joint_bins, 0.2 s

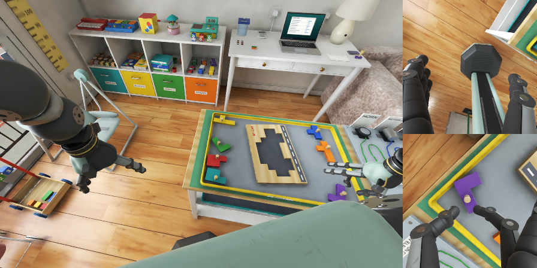R joints 18 117 -73 106 -34 20 60, 195 -628 87, 0 13 -99, 86 50 6, 22, tips 0 -26 144, 23 102 130, 0 13 144, -23 102 130. L joints 124 42 -112 137 -72 18 -87, 373 172 256, 0 0 -100, 0 -100 0, 126, tips 0 76 145, 23 -74 147, 0 -74 147, -23 -74 147. Torso joints 734. Base. Camera 125 -21 692, 60 -15 -79, -25 -97 0

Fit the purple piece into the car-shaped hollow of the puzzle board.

128 124 125 125 131 127 128 55 128 128 129 128 130 127 128 135 130 128 130 127 128 128 128 128 128 128 128 255 128 128 128 128 128 128 128 128 128 128 128 128 128 128 128 128
